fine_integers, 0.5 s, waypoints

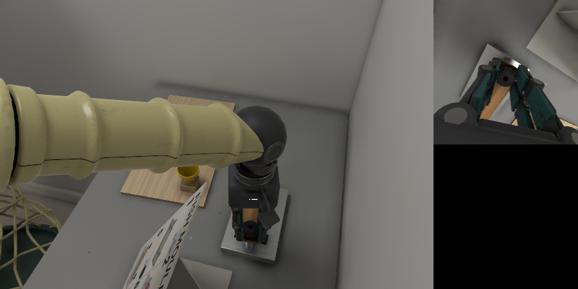R 847 -294 97, 0 0 -100, -100 9 0, 27. Camera 772 -684 711, 3 70 -71, 100 -7 -2
84699,-29430,9747,-21105,23208,0,2656

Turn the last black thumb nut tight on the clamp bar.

84716,-29476,9707,-25154,18825,-70,3972
